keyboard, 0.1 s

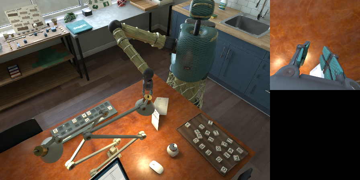R 70 1178 1125, -1 100 -1, 100 1 1, 43. Base. Camera 1301, -2 71 71, 100 3 0

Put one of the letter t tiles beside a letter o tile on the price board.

> d28 w3 q3
